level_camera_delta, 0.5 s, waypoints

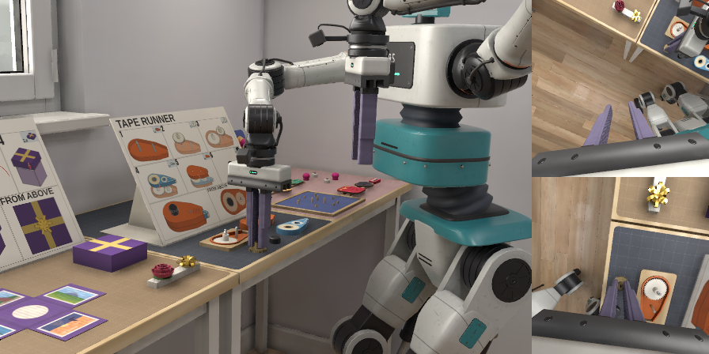R -8 401 1323, 0 100 0, -86 0 50, 13. L 168 176 1096, 0 100 0, -8 0 100, 38. Base. Camera 423, 0 19 98, 100 -2 0

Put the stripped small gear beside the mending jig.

R500499501501500500515 L500500500 B500500500
